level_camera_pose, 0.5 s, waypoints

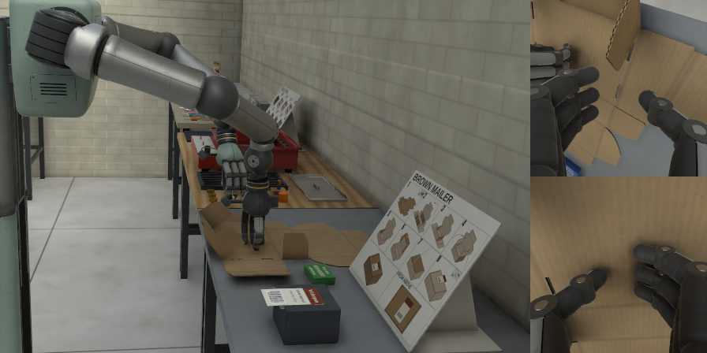R 4 597 1649, 1 100 0, -18 0 98, 26, tips 0 -21 142, 23 23 144, 0 23 144, -23 23 144. L -70 510 1822, 15 90 -42, -33 44 83, 40, tips 0 30 145, 23 -28 146, 0 -28 146, -23 -28 147. Base. Camera 1415, 1 24 97, 100 -5 0
R501649662501600500482500598026t500500500i500500500m500500500r500500500 L483627705515590458467544583040t500500500i500500500m500500500r500500500 B500500500

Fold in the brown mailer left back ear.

R500654661501600498482502598039t500492503i500505503m500505502r500505502 L489637734515589456472546584040t500499500m500499500
